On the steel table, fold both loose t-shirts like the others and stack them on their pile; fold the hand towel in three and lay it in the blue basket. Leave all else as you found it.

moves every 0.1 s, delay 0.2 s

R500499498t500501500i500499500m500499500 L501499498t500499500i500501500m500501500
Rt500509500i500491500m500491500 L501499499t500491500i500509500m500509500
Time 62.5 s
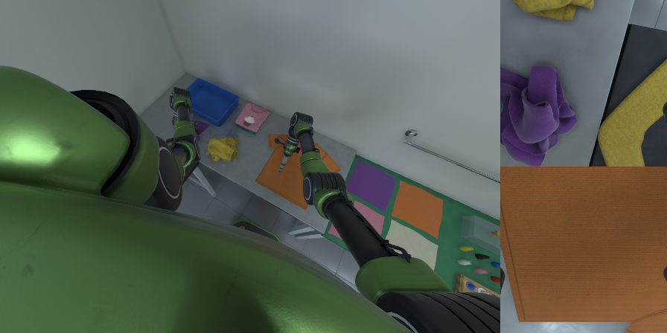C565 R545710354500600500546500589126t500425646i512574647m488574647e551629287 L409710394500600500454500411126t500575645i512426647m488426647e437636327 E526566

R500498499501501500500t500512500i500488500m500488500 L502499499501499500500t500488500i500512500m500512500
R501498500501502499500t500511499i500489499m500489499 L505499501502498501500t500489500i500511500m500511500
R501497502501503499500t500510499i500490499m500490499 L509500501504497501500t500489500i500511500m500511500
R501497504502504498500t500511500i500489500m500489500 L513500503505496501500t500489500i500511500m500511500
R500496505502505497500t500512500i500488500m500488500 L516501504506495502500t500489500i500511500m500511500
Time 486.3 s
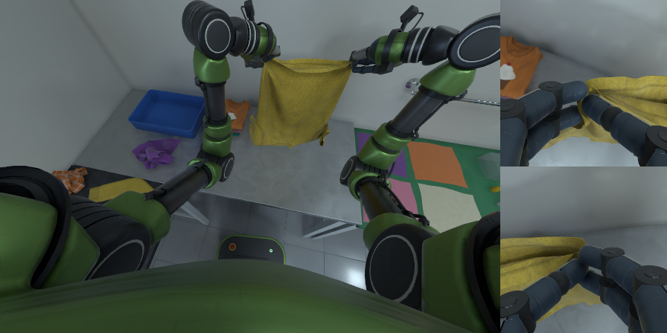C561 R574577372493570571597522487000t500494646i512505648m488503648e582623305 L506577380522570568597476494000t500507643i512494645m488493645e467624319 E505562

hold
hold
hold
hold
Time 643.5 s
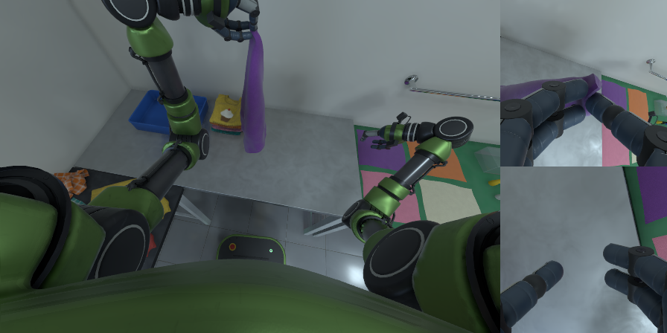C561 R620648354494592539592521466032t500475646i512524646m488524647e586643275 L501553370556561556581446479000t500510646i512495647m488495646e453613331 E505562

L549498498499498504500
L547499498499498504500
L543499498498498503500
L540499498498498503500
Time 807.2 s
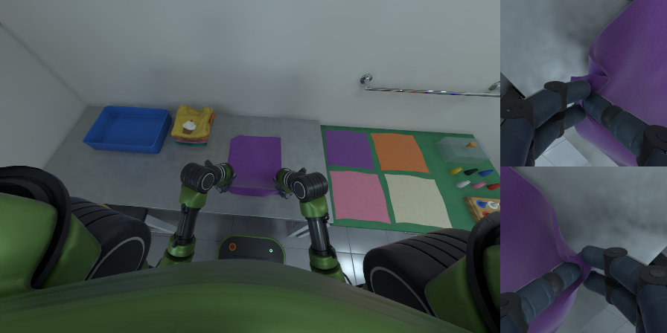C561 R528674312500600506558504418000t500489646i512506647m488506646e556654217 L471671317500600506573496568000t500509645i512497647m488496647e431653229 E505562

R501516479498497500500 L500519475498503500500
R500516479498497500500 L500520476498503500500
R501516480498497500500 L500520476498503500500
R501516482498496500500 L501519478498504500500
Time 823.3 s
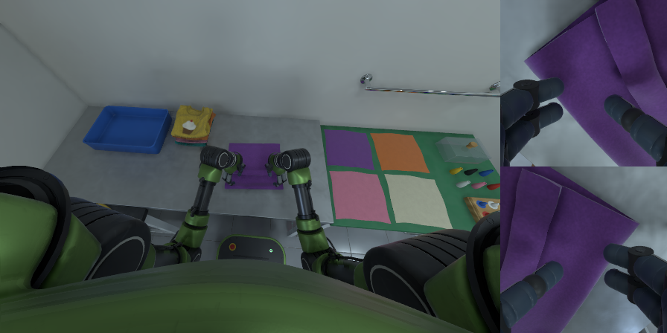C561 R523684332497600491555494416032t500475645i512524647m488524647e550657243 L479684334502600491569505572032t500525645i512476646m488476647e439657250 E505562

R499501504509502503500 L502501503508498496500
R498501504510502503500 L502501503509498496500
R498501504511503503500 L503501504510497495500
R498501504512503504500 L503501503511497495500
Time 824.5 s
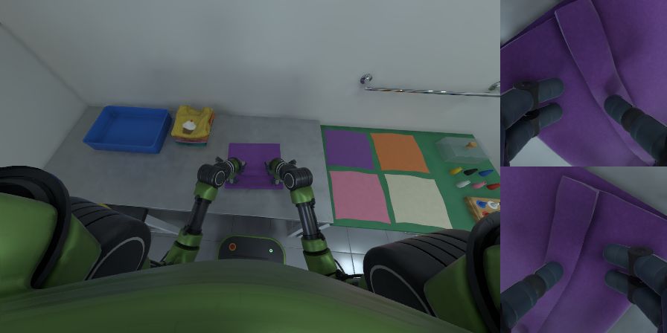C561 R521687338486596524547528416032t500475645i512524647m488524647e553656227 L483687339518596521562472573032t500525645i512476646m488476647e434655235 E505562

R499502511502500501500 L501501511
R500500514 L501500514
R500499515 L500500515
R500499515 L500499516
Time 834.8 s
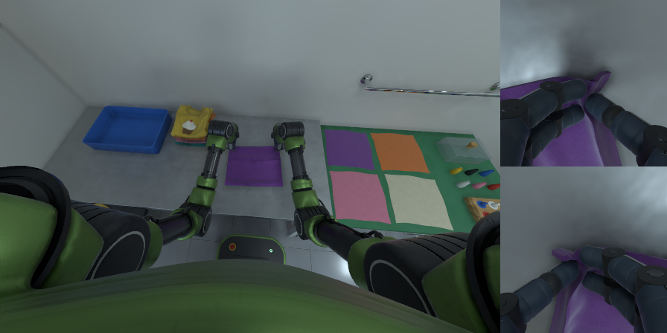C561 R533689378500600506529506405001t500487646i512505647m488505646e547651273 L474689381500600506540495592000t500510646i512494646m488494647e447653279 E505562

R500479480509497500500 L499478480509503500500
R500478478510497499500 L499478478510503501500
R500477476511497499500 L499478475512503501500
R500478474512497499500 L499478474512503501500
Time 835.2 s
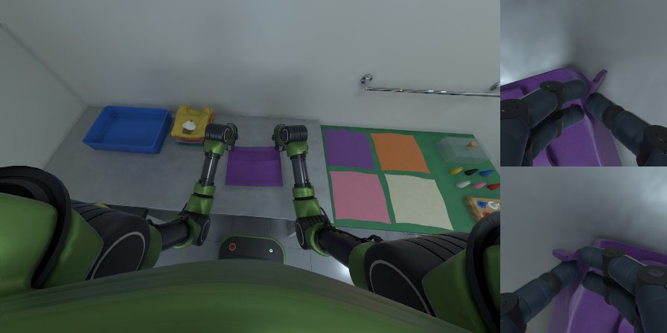C561 R533682373500599515532514406001t500487646i512505647m488505646e547654264 L474682375501599515543486589000t500510646i512494646m488494647e445655270 E505562

R500482473512497499500 L499482473512503500500
R500487473513497499500 L499487473512503500500
R500495474512497499500m500488495 L499496474512503501500
R499503475512498499500 L499503475512502501500
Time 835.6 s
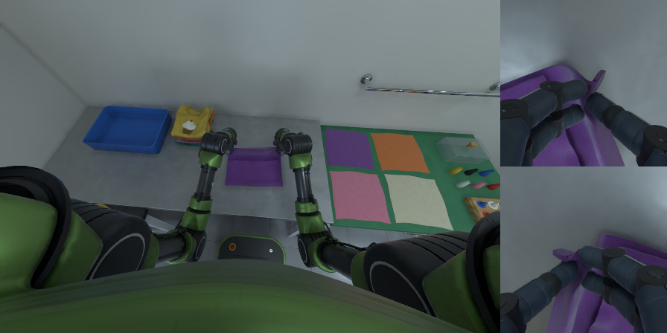C561 R532676366501596527536525410000t500487646i512505646m488505646e548656255 L473675369501596527546475586000t500510646i512494646m488494646e443657261 E505562

R499510476511498499500 L499510476512502501500
R499515476511498499500 L499514476512502500500
R500516476511498499500 L499516476511502501500
R500517477511498499500 L500516477511502501500
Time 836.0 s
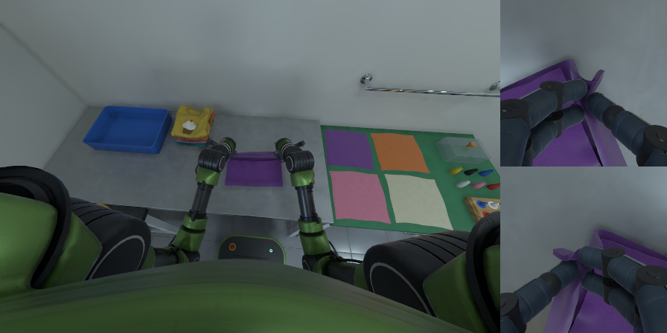C561 R532676357502591542539538416000t500487646i512505646m488504646e551657236 L473676360501591542548462579000t500510646i512494646m488494646e437656242 E505562

R500515477510498499500 L500515478509502501500
R499514479509499499500 L500514479508502501500
R499512481507499499500 L499513481507502500500
R499511483506499499500 L499511482506501500500
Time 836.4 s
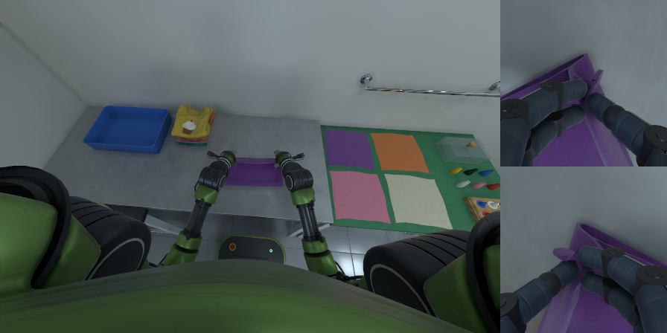C561 R532681350502585553542547422000t500487646i512504646m488504646e554655222 L473681353502585553551454573000t500511646i512494646m488495646e431654230 E505562

R500510485505498499500 L500509485505501500500
R500508487504499499500 L500508487505501501500
R500506489504499500500 L500507490504501501500
R500505492 L500505492
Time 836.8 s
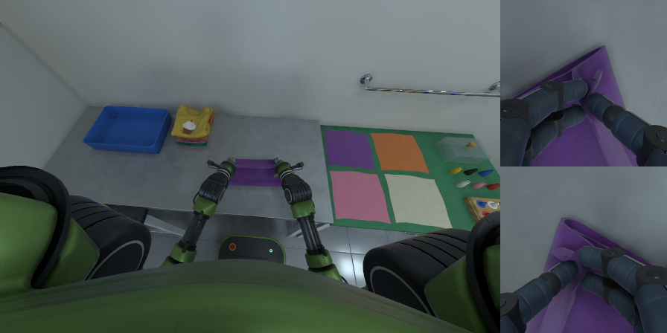C561 R531685345502581559543552426000t500487646i512504646m488504646e556653214 L472685347502581558552449569000t500511646i512494646m488495646e427651223 E505562

R500504494502499500500 L500503494502501500500
L500502496
R500501498
hold
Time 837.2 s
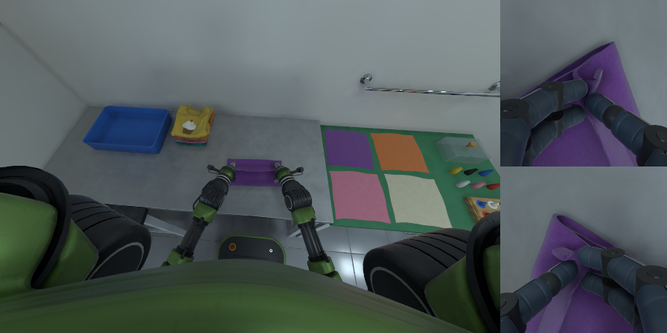C561 R531687342502579561544554428000t500487646i512504646m488504646e557652212 L472686345502579561553447567000t500511646i512494646m488495646e425650221 E505562

R500500499
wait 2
Rt500516493i500491496m500492496 Lt500484492i500510495m500510495
R500500499499500500500t500505497i500503499m500503499 L500500499499500500500t500496496i500498498m500498498
R500500499498500500500t500492499i500516500m500516501 L500500499497500501500t500510499i500486500m500485500
R500499499496500500500t500487500i500520501m500520501 L500500499496500501500t500516500i500482501m500481501
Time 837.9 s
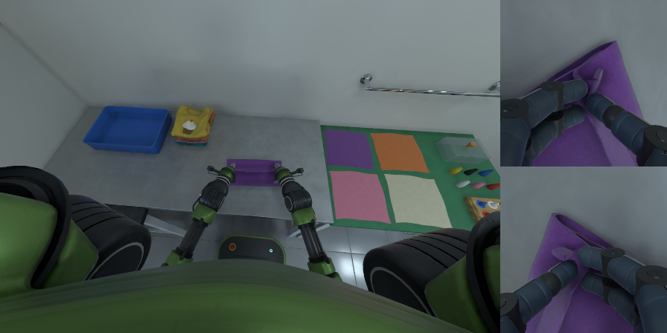C561 R531687342502579561544554429001t500487646i512505646m488504646e557652211 L472687344503579561553447566000t500511646i512494646m488495646e425650220 E505562

R500499500494500500500t500486501i500518501m500518501 L499500499494500501500t500516500i500483501m500483501
R500500500493500500500t500493500i500509500m500509500 L500499499493501501500t500508500i500491500
R500500500491499499500 L500499500491502501500i500497500m500497500
R500500500489499499500 L501499500489502501500
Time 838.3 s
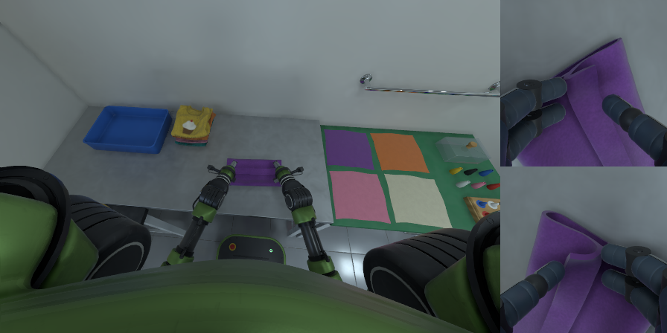C561 R531687342502583556544550425034t500474646i512525647m488524646e556653213 L472687344502583556554452569033t500526645i512475646m488475646e426650222 E505562

R500499500487499499500 L500499501487502501500
R500498501486499500500 L501498502486502501500
R499497503483498500500 L501497503483502501500
R498495506480497500500 L502495505480503501500
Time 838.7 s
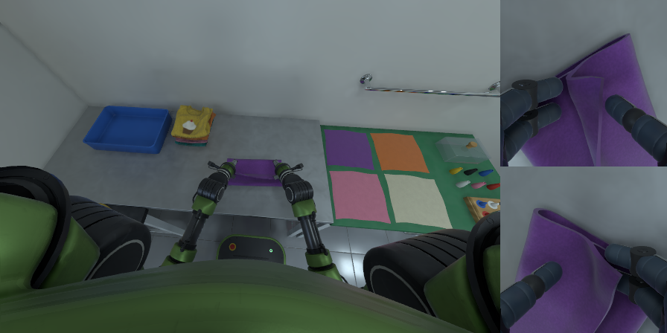C561 R531687342502589546545540420034t500474645i512525646m488525646e555654217 L472687344502589546556461573034t500526645i512475646m488475646e429652225 E505562

R497494508478497499500 L503494507478503501500
R497493508478497499500 L504493508478503501500
R496493508478497500500 L505493508478503501500
R496493507478497500500 L505493507478503501500
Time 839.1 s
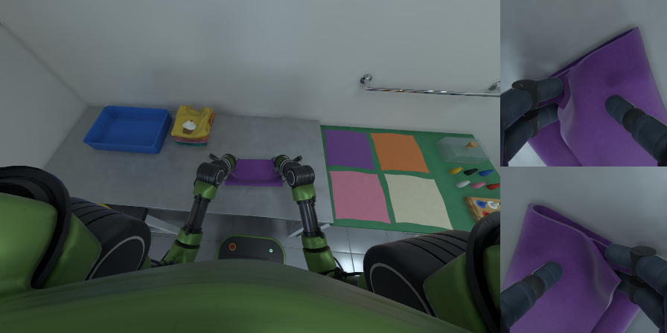C561 R530686343501598521548518414034t500474645i512525646m488525646e551657234 L473686346501598521559482579034t500526645i512475646m488475646e436656240 E505562

R495493506478498500500 L505494506478503501500
R494494505478498500500 L505494505478503501500
R494494504480498500500 L505495504480503500500
R494495503482498501500 L505495504482503500500
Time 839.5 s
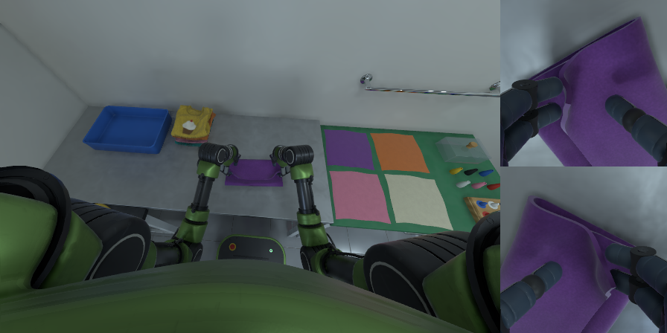C561 R529684345500600499550499414034t500474645i512525646m488525646e549657247 L475684347500600499562501579034t500526645i512475646m488475646e440657253 E505562

R495496502486499501500 L504496503486502500500
R496497501489499501500 L504497502489501500500
R497498501492499500500 L503498501492501500500
R498498500495499500500 L502499500495501500500
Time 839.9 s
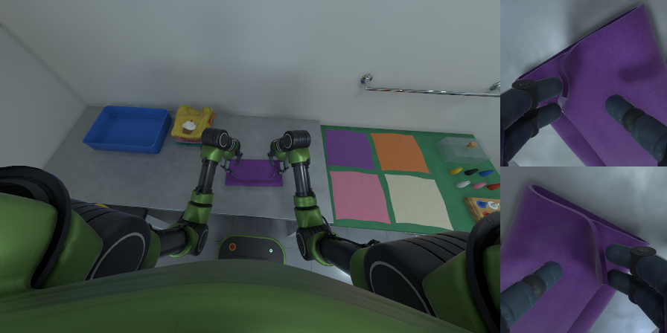C561 R527683346499597477552481417034t500474645i512525646m488525646e547654263 L476683348499597477564518575034t500526645i512475646m488475646e445656269 E505562

hold
R500499499499500500500 L500499499499500500500
hold
hold
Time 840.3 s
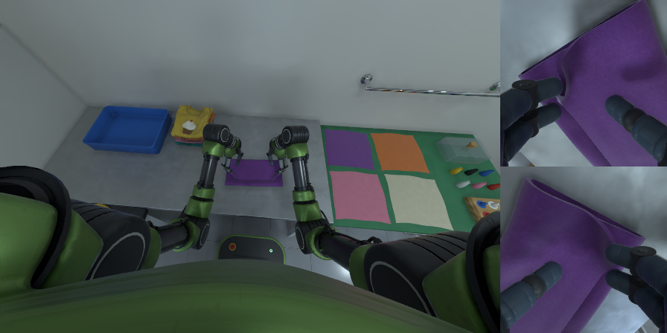C561 R527683346499596473553477418034t500474645i512525646m488525646e547654266 L477683348499596473565522573034t500526645i512475646m488475646e445655272 E505562

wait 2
R500499499501499500500t500495500i500505500m500505500 L500499498t500505500i500495500m500495500
R500499498501498501500t500494500m500506500 L499499497501502499500t500506500i500494500m500494500
R501498496502496502500 L497498495502504499500
R502497495503493502500i500502500 L496497492504506498500
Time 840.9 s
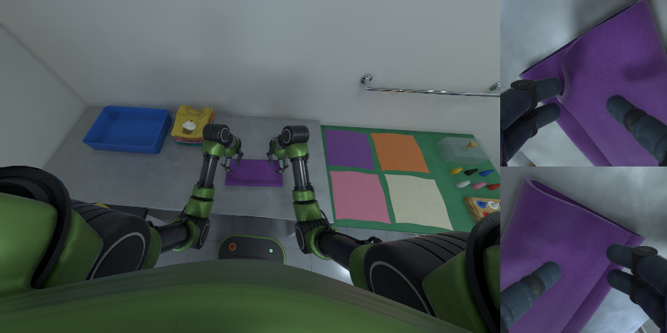C561 R527683346499596473553478418039t500471645i512528646m488527646e547654266 L477683348499596473565522573039t500529645i512473647m488473646e445655272 E505562

R503496493505490503500 L495497489505508497500
R503496492506488504500 L494496488506509496500
R503496491507486505500 L494496488507511496500
R503496491508484505500 L494496488507512495500
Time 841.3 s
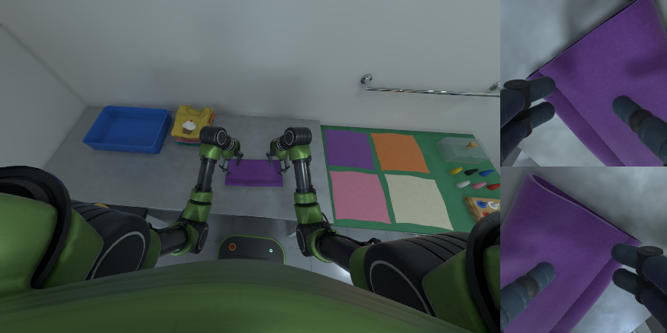C561 R527682344498597478562484424046t500468645i512530646m488531646e548654262 L475682345500598478572515568046t500532645i512469647m488469646e444656267 E505562

R502497491508482505500 L496497490508514495500
R502498491508480505500 L498498492508516495500
R501499492508479505500 L499498493507518495500
R501499492508478505500 L500498494507519495500
